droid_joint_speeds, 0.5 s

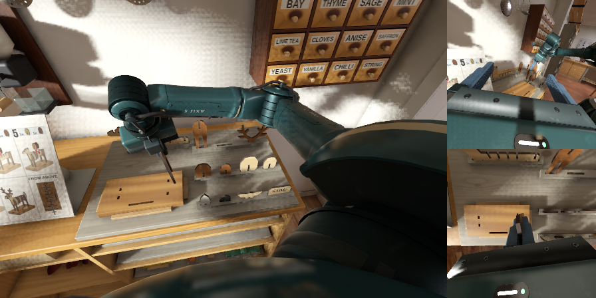R joints 73 34 -71 109 -121 108 83, 480 -158 184, 29 -20 -93, -31 -95 11, 6. L joints 37 31 -7 72 -55 85 -72, 539 213 279, 12 -99 10, -99 -12 1, 110. Torso joints 427. Base. Head -40 44. Camera 93 -53 539, 56 -46 -69, -64 -77 0

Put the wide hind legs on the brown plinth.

[0.15, -0.15, -0.35, -0.20, 0.07, -0.11, 0.48, 1.00, 0.00, 0.00, 0.00, 0.01, 0.00, 0.00, 0.00, 0.00, 0.000, 0.000, 0.000, 0.000, 0.00, 0.00]
